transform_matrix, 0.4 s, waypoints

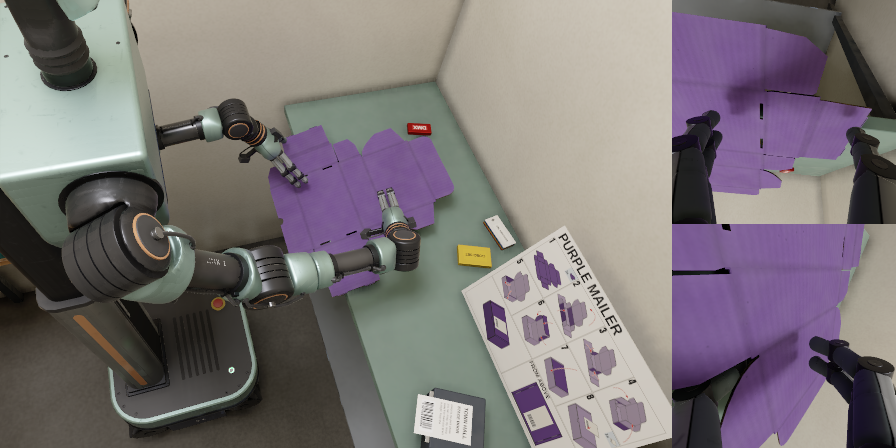R 619 7 59, 26 77 -59, -19 64 75, 53, tips 0 -36 145, 12 34 146, -12 34 146. L 419 220 41, 58 0 -82, -6 100 -5, 126, tips 0 75 145, 12 -73 146, -12 -74 147. Base. Camera 192 -572 1136, 23 45 -86, 95 -29 10
right matrix: -0.947 -0.187 0.262 0.619 0.085 0.638 0.765 0.007 -0.310 0.747 -0.588 0.059; gripper: 0.053; thumb: 0.000 -0.036 0.145; index: 0.012 0.034 0.146; middle: -0.012 0.034 0.146
left matrix: -0.815 -0.064 0.575 0.419 -0.079 0.997 0.000 0.220 -0.574 -0.046 -0.818 0.041; gripper: 0.126; thumb: 0.000 0.075 0.145; index: 0.012 -0.073 0.146; middle: -0.012 -0.074 0.147
base: 0.000 0.000 0.000

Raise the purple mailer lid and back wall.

right matrix: -0.947 -0.187 0.262 0.619 0.086 0.638 0.765 0.007 -0.310 0.747 -0.588 0.059; gripper: 0.052; thumb: 0.000 -0.035 0.145
left matrix: -0.692 -0.056 0.720 0.482 -0.071 0.997 0.010 0.220 -0.719 -0.045 -0.694 0.035; thumb: 0.000 0.075 0.146; index: 0.012 -0.074 0.147
